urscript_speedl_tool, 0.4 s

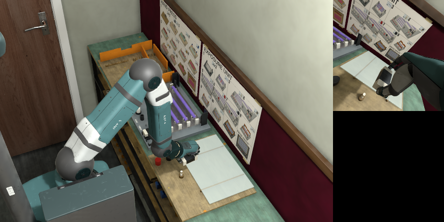R 95 1247 1062, 8 97 23, 89 -18 42, 43, tips 15 7 124, 15 85 126, 6 45 62. Base. Camera 2225, 0 68 73, 100 0 0

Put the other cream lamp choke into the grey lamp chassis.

speedl(in_tool([0.000, 0.002, 0.003, 0.00, -0.01, -0.01]), a=5)
rq_move(181)
set_thumb([0.000, 0.000, 0.000])
set_index([0.000, 0.000, 0.000])
set_middle([0.000, 0.000, 0.000])
set_base([0.300, -0.001, -0.011])
